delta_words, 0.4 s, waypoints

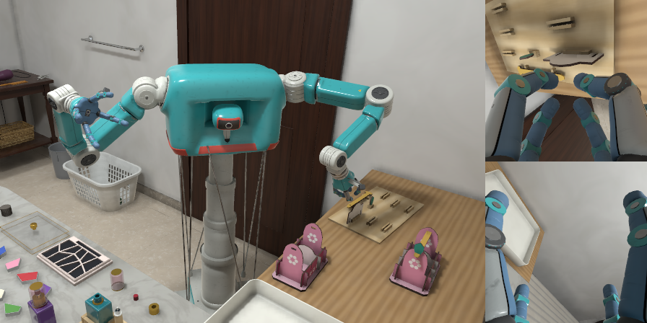R -364 371 1037, 75 7 -65, -60 -35 -72, 126, tips 0 -73 123, 72 0 123, 0 72 123, -72 0 123. L 423 705 1285, 47 81 34, -7 42 -90, 26, tips 0 19 123, 19 0 123, 0 -19 123, -20 0 123. Base. Camera 853, 2 42 91, 100 -4 0

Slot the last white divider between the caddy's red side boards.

R right 0 L right 36 down 54 away 36 ccw 10 close 1i500500500m500500500r500500500 B500500500
